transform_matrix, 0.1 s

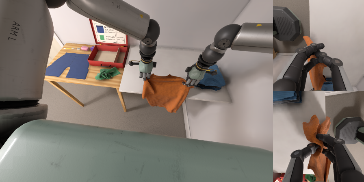R 522 -276 154, 9 -1 -100, -100 2 -9, 3, tips 0 -6 142, 23 3 143, 0 15 147, -23 6 144. L 528 1 166, 10 -1 -100, 100 -2 10, 0, tips 0 -2 141, 23 6 141, 0 -15 150, -23 6 142. Base. Camera 123 6 654, 50 6 -86, 12 -99 0
right matrix: -0.017 -0.996 0.085 0.522 -1.000 0.016 -0.010 -0.276 0.009 -0.085 -0.996 0.154; gripper: 0.003; thumb: 0.000 -0.006 0.142; index: 0.023 0.003 0.143; middle: 0.000 0.015 0.147; ring: -0.023 0.006 0.144
left matrix: 0.020 0.995 0.097 0.528 1.000 -0.019 -0.010 0.001 -0.008 0.098 -0.995 0.166; gripper: 0.000; thumb: 0.000 -0.002 0.141; index: 0.023 0.006 0.141; middle: 0.000 -0.015 0.150; ring: -0.023 0.006 0.142
base: 0.000 0.000 0.000

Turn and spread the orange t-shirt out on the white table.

right matrix: -0.018 -0.996 0.085 0.547 -1.000 0.017 -0.011 -0.276 0.009 -0.086 -0.996 0.149; gripper: 0.000; thumb: 0.000 0.008 0.134; index: 0.023 -0.001 0.142; middle: 0.000 0.000 0.141; ring: -0.023 0.001 0.142
left matrix: 0.025 0.996 0.091 0.553 1.000 -0.023 -0.019 0.000 -0.017 0.091 -0.996 0.159; thumb: 0.000 -0.014 0.133; middle: 0.000 0.008 0.140
